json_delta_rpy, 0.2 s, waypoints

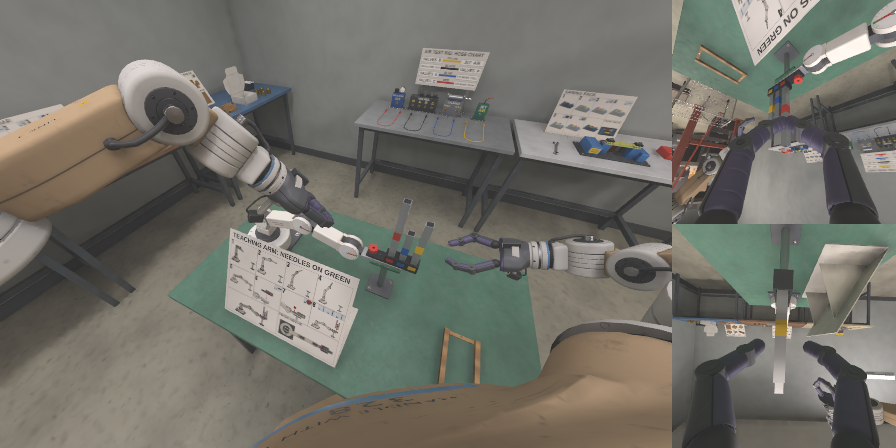R 307 -439 301, 65 62 -43, -69 73 0, 44, tips 0 -31 146, 0 30 146. L 407 -138 437, 1 -60 -80, 100 5 -3, 0, tips 0 8 146, 0 -1 145. Base. Camera 90 -34 764, 65 -25 -72, -36 -93 0

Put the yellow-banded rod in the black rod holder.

{"right": {"position": {"x": -32.7, "y": -18.4, "z": 11.3}, "rotation": {"roll": 0.2, "pitch": 0.0, "yaw": 0.3}, "index": {"index_x": 0.0, "index_y": 0.5, "index_z": -0.1}}, "left": {"position": {"x": -0.2, "y": 0.0, "z": -0.3}, "thumb": {"thumb_x": 0.0, "thumb_y": -29.7, "thumb_z": -18.9}, "index": {"index_x": 0.0, "index_y": 37.3, "index_z": -30.1}}}
